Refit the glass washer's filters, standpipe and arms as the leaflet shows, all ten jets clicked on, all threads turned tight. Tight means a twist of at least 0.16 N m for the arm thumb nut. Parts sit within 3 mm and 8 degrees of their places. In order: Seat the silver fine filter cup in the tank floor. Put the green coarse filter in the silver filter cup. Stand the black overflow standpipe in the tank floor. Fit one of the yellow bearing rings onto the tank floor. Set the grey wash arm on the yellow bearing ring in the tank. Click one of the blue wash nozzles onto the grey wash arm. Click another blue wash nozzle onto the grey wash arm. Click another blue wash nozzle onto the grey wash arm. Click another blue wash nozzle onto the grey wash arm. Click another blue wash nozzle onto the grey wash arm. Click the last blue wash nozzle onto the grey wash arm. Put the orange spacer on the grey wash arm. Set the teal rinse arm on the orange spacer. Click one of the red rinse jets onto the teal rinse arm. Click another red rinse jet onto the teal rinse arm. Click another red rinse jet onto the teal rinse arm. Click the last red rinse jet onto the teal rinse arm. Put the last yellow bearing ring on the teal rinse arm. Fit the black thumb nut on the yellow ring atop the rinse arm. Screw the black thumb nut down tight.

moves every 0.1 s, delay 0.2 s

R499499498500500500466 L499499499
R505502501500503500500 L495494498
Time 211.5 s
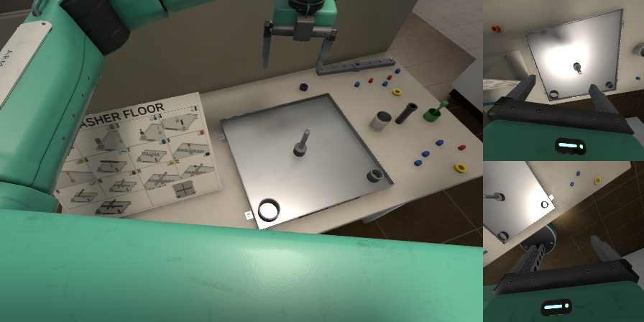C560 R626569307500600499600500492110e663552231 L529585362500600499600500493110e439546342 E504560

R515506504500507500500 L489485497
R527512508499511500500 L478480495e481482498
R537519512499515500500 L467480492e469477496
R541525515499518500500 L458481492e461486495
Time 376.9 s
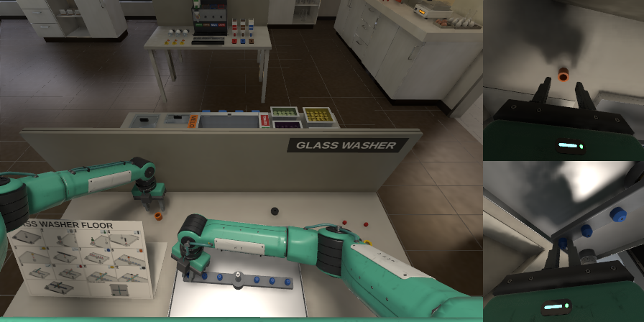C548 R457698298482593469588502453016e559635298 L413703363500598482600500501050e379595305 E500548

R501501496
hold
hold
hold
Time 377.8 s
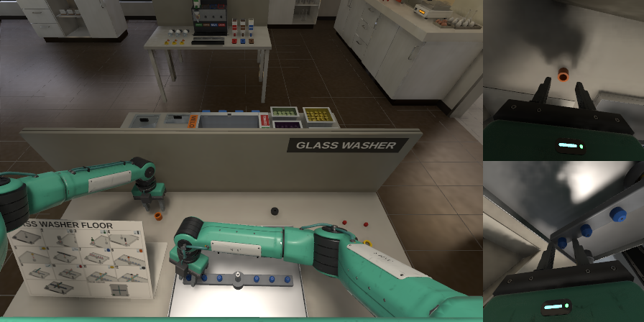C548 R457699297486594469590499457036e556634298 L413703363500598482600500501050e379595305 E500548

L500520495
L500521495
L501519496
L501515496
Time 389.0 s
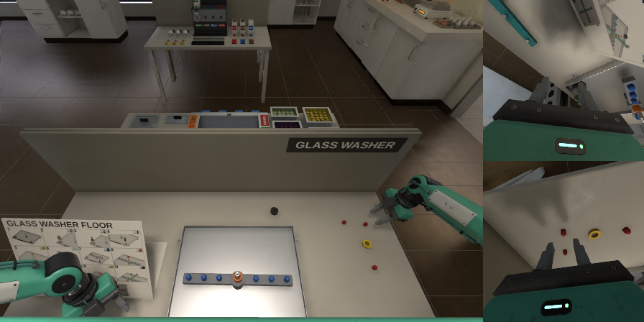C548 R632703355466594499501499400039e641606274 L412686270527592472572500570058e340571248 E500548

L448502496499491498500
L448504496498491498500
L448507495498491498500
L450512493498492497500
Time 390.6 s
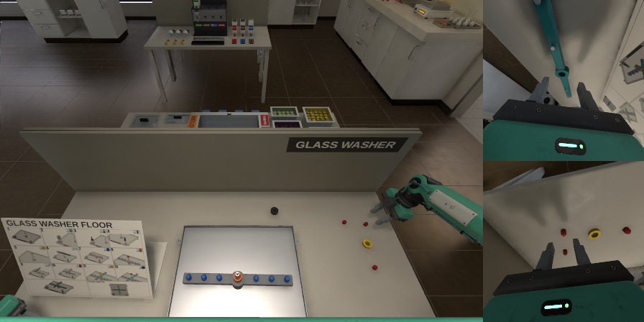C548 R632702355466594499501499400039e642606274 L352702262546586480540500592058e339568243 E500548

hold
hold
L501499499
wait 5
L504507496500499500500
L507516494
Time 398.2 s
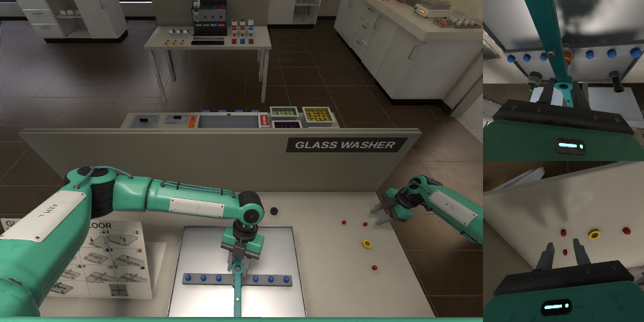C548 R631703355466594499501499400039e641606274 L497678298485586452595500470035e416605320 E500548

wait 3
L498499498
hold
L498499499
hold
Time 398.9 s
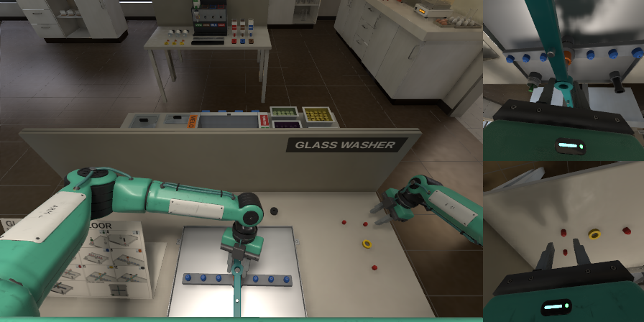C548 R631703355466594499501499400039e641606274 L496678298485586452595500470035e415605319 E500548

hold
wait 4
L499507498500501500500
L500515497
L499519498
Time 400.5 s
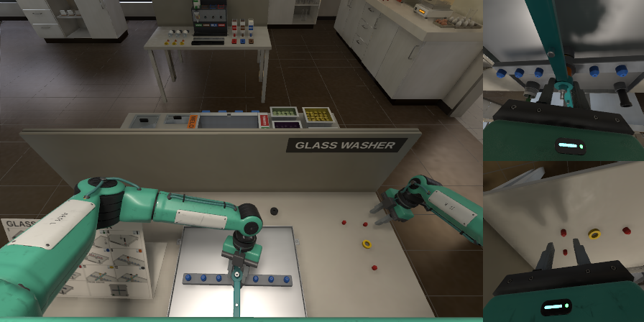C548 R632703355466594499501499400039e641606274 L496692297484586451595500469035e418611317 E500548

hold
hold
hold
hold
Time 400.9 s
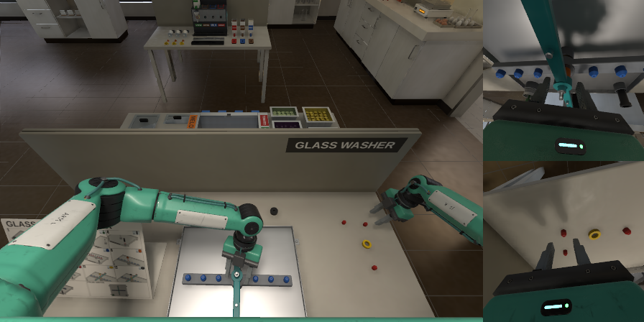C548 R631703355466594499501499400039e641606274 L496692297484586451595500469053e418611317 E500548

R496507498
R494516498 L499499499
R492522498
R491522498
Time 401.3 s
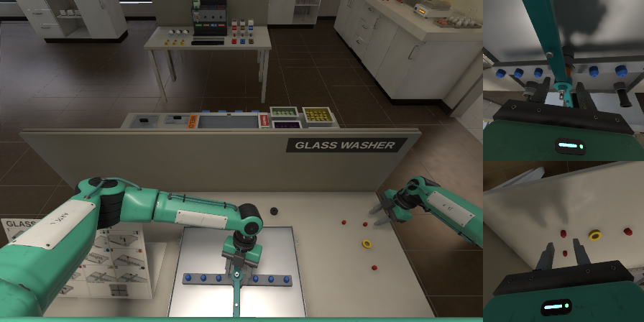C548 R631706355466594499501499400039e640607274 L496692297484586451595500469053e418611317 E500548

R491520498
R493515499
R496508499
hold
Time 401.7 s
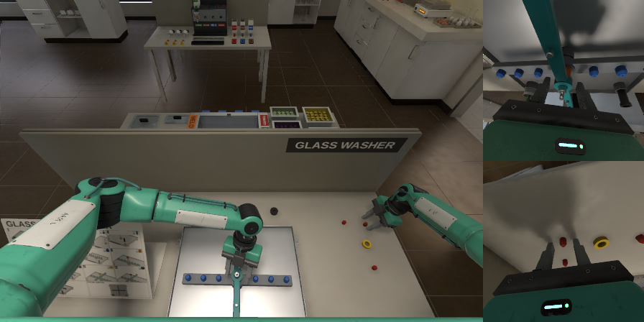C548 R627715354466594499501499400039e635612276 L496692297484586451595500469053e418611317 E500548

hold
R499498499500500500461
R499498499
hold
hold
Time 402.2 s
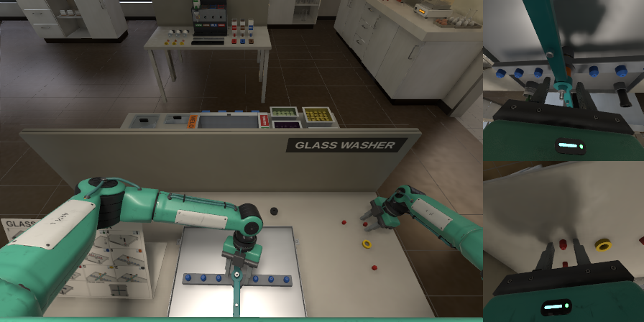C548 R627717354466594499501499400037e634614277 L496692297484586451595500469053e418611317 E500548

hold
hold
R499493498 L499491499
R497487498 L498481499
R486485495 L495471497501500499500
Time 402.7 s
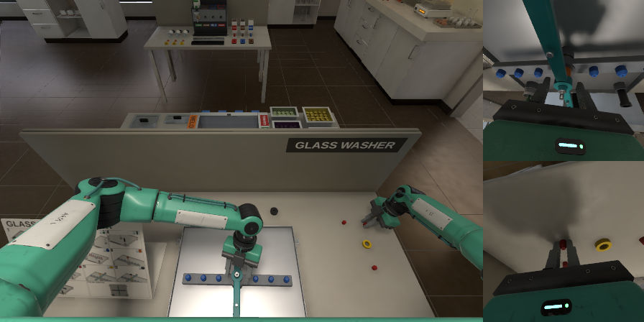C548 R627717354466594499501499400014e634614277 L496692297484586451595500469053e418611317 E500548

R472485491 L490464494502500499500
R460484488 L480462490
R453483487 L469464485502500500500e467479501
R450482486 L460472482502500499500e461479496
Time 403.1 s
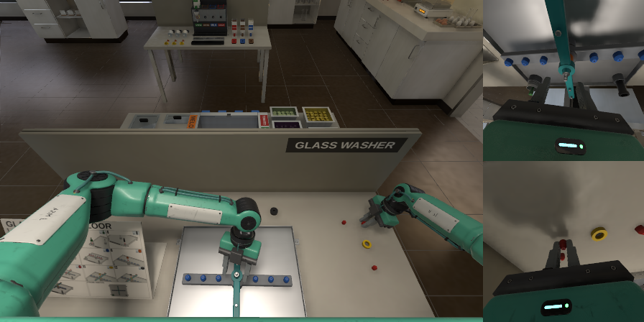C548 R621711352466594499501499400014e638610273 L494680296485587453595500469053e413606318 E500548

R450482485 L455480481502500499500
R450483485 L451485482
R451482486 L450487486501500500500
R451482486 L449487494502500500500
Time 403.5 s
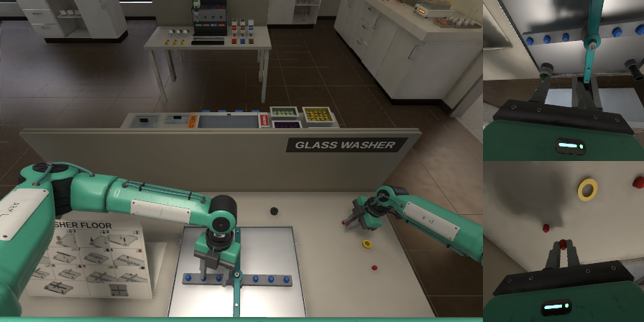C548 R600704347467594499501499400014e643607269 L478667289486589456595500470053e396597316 E500548

R451482486 L449486501502500500500
R451482487 L449487507502500500500
R451482487 L449489509502501499500e459473468
R451482486 L448492508
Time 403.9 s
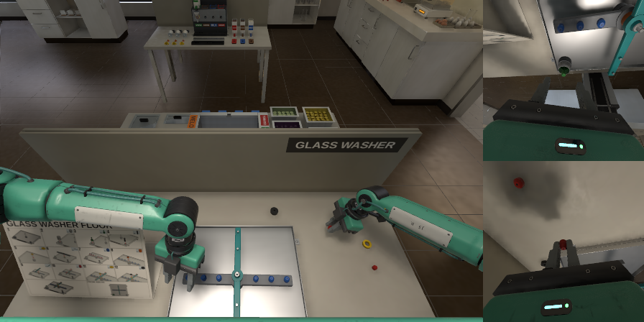C548 R579697341466594499501499400014e643607269 L457661287487590459595500470053e374589305 E500548

R451483485 L448494505502500500500
R451483485 L448496503
R451484486 L447498501502500500500
R451485486 L447499500503500499500
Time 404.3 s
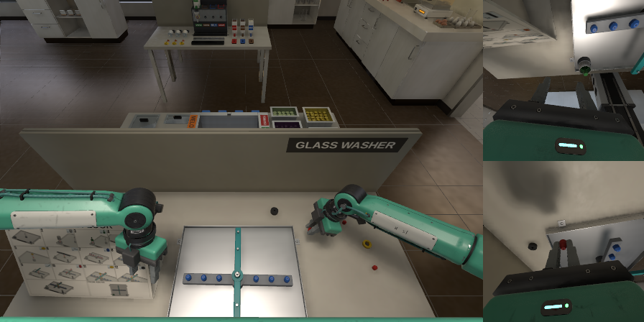C548 R557689335466594499501499400014e639611272 L434658290488591461595499469053e356578288 E500548

R451486486 L448500498
R450488486 L449501498502500500500
R450490486 L452502498502500500500
R450493485 L463504497502500500500
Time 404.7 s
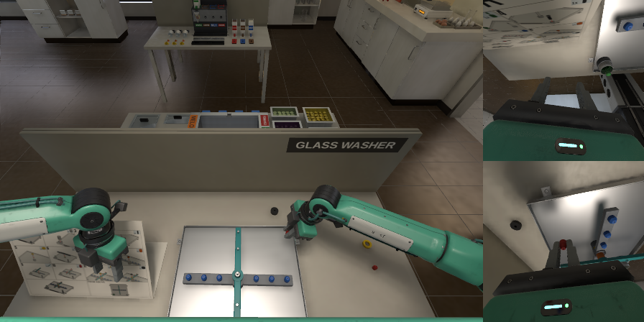C548 R536682329466594499501499400014e631617279 L411658290490593464595499470053e344570266 E500548

R451496486 L475504498
R452501486 L488502499
R456506487e463521507
R469511491
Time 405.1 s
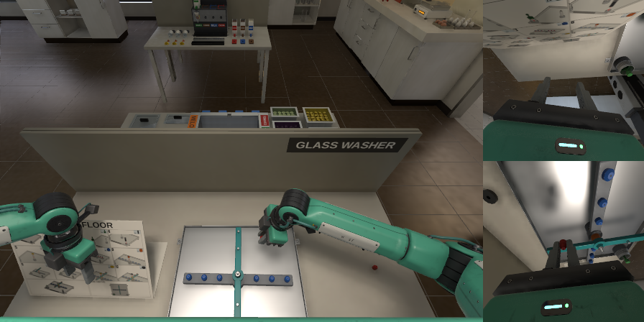C548 R514679323467594499501499400014e617626286 L394659290490594466595499470053e340565251 E500548

R483512494
R494508496
hold
hold
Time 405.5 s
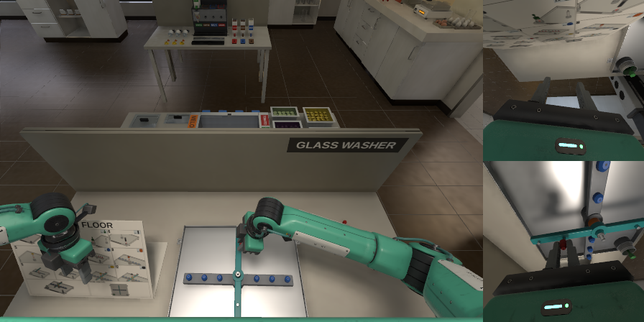C548 R499684319467594499501499400014e605632287 L393660290490594466595499470053e341565251 E500548

hold
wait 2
R502499500 L502499499
R503499500 L503499499
L503499499
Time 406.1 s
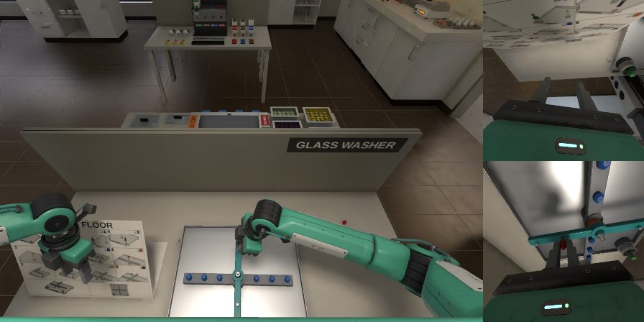C548 R498684319466594499501499400014e604633287 L393659290490594466595499470053e340565251 E500548

hold
hold
hold
hold
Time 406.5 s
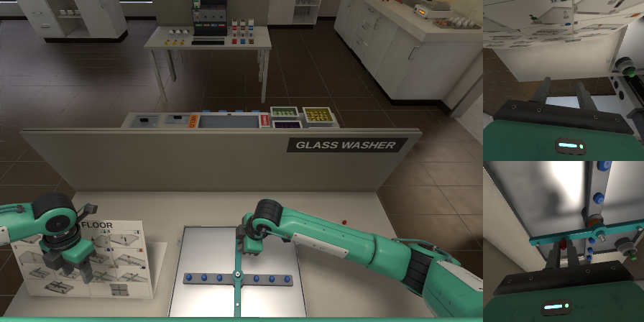C548 R499684319466594499501499400014e605633287 L394660290490594466595499470053e341565251 E500548

hold
R497500498
R493502498
R494506499
R499509499
R501509499499500500500
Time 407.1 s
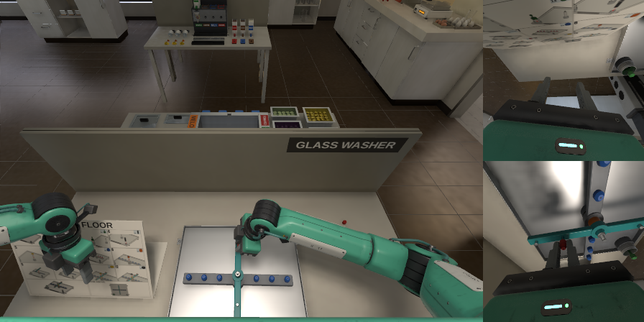C548 R497685319466594499501499400014e603633287 L394659290490594466595499470053e340565251 E500548

R502507499498500500500
R501505499496500501500
R501504499495500501500
R501506499494500500500
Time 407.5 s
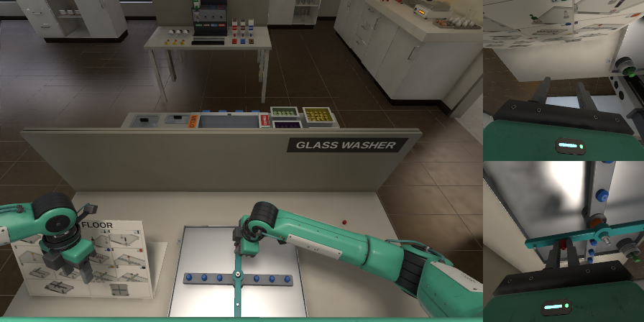C548 R497689319467594497501498400014e602634287 L394660290490594466595499470053e340565251 E500548

R500509499494500500500
R500514499495500500500
R501518499496501499500
R501518499497501499500
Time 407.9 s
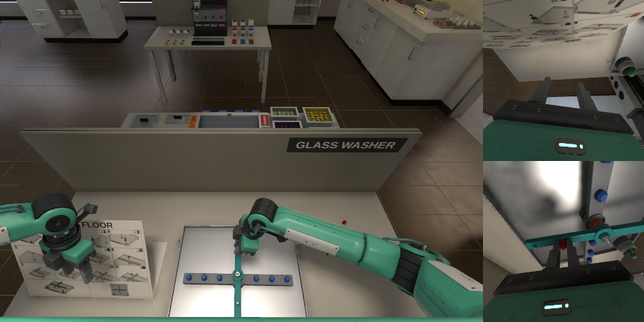C548 R496691319466593489501489401014e600634288 L394660290490594466595499470053e340565251 E500548

R502515499
R502508499503500499500
R503500499506500498500
R503496499507500499500
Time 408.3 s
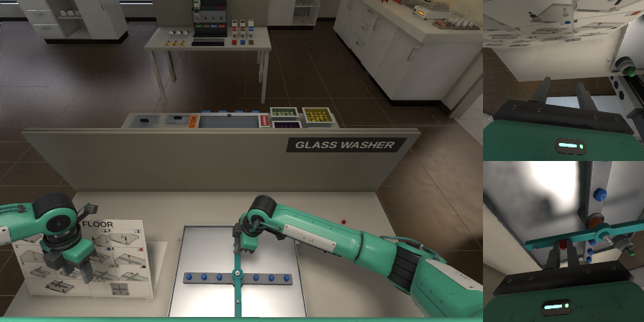C548 R496692320465592485501484401014e599634290 L394660291490594466595500470053e340565253 E500548

R503494498508500499500
R503494498509500499500
R502493498509500500500
R501493498507500500500
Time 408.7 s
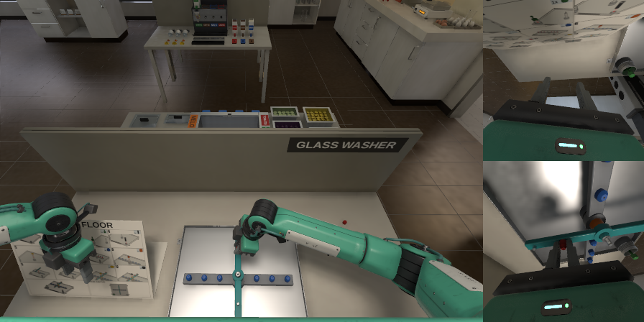C548 R497690319466594494501494400014e602634287 L394659290490594466595499470053e341565251 E500548

R501494498506500500500
hold
hold
hold
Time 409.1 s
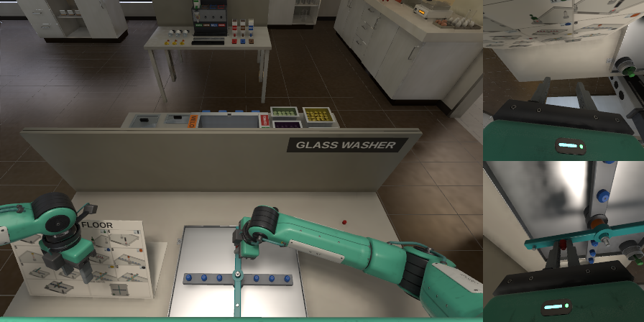C548 R497687319466594505501506400014e603634286 L394659290490594466595499470053e340565251 E500548

R501501499498500500500
R500503499496500500500
R500503499496500500500
R500502499496499501519
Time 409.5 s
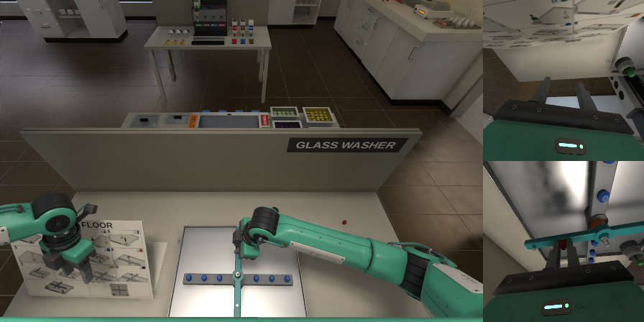C548 R497688319466594504501504400014e603634286 L394659290490594466595499470053e340565251 E500548

R501501499
hold
hold
hold
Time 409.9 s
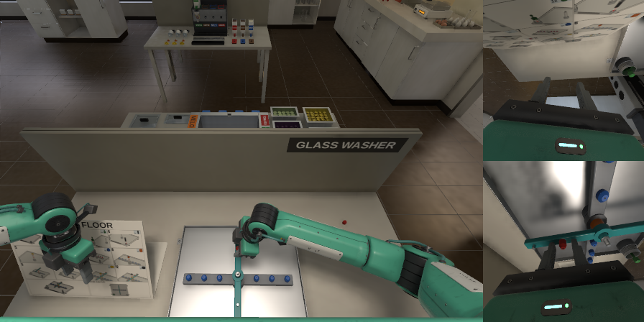C548 R496689319466594499502499400033e603634287 L394660290490594466595499470053e341565251 E500548

hold
R501490499
R504481499500500500505
R518479499500498500500
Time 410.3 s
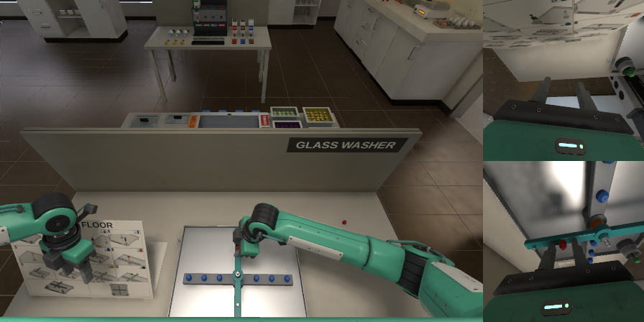C548 R497688319466594499502499400033e603634287 L394660290490594466595499470053e340565251 E500548

R535482497500496500500
R547485496500495500500
R552489496500494500500
R554493497500494500500
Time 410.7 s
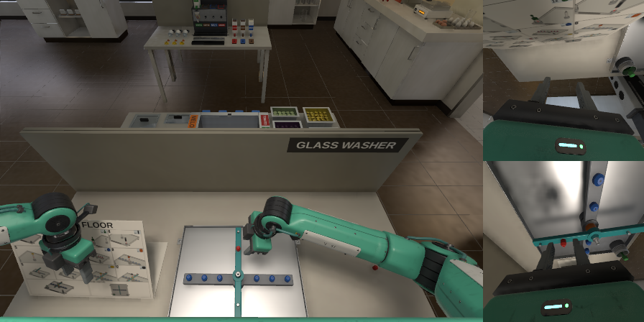C548 R507680318466594498505499400038e611629287 L394660290490594466595499470053e341565251 E500548

R554497496500494500500
R553502496499494500500
R553506497499494500500
R553509497500494500500
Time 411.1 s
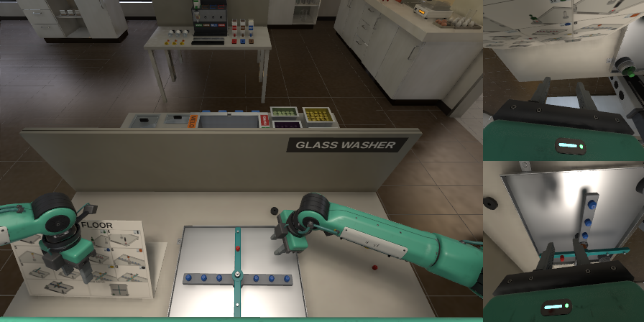C548 R530678317466594495515500401038e629618280 L394659290490594466595499470053e340565251 E500548

R553512496500494500500
R553514496500494500500
R552515497500494500500
R551516497500494500500
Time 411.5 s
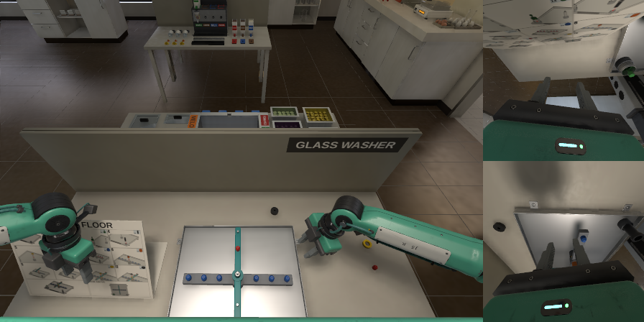C548 R553682316467594491524499403038e643607270 L394659290490594466595499470053e340565251 E500548

R551516497500494500500
R552515497500494499500
R552515497500494499500
R551514497500494500500
